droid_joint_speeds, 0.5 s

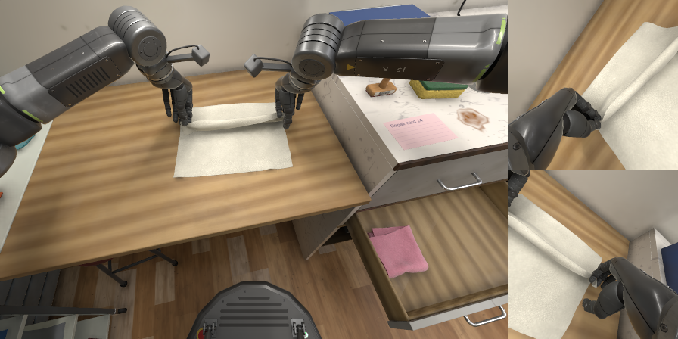R joints 114 28 -109 95 -102 64 -116, 561 -75 864, -17 -2 -98, 98 13 -18, 34, tips 15 22 124, 21 71 125, 4 71 125, -13 72 122, -28 74 109. L joints 91 37 -76 86 72 -86 41, 572 180 849, -34 3 -94, -93 10 35, 0, tips 15 -40 125, 22 -51 126, 4 -46 125, -13 -47 122, -28 -49 110. Torso joints 191. Base. Head 0 48. Camera 147 0 1260, 55 0 -84, 0 -100 0

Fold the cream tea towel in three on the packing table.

[-0.02, 0.01, -0.02, 0.05, -0.05, -0.02, 0.06, 0.64, 0.000, 0.000, 0.000, 0.001, 0.000, 0.002, 0.000, 0.000, 0.000, 0.000, 0.000, 0.000, 0.000, 0.000, 0.000, -0.01, 0.03, -0.06, 0.04, -0.05, 0.10, 0.04, 1.00, 0.000, 0.000, 0.000, 0.000, 0.000, 0.000, 0.000, 0.000, 0.000, 0.000, 0.000, 0.000, 0.000, 0.000, 0.000, -0.001, 0.000, 0.000, 0.000, 0.00, 0.00]
